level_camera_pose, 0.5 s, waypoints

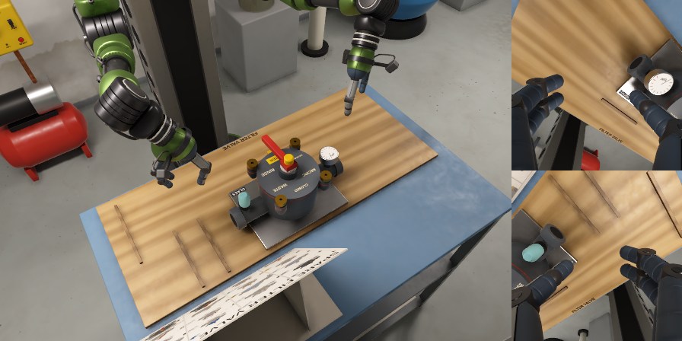R -192 689 511, 0 100 0, -100 0 7, 53, tips 0 -36 146, 12 34 147, -12 35 147. L 221 689 757, 0 100 0, -42 0 -91, 76, tips 0 47 146, 12 -45 147, -12 -46 147. Base. Camera 903, -4 79 61, 100 5 0
R452672378500600500400500507053t500500500i500500500m500500500 L555672439500600500458500409076t500500500i500500500m500500500 B500500500

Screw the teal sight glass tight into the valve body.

done
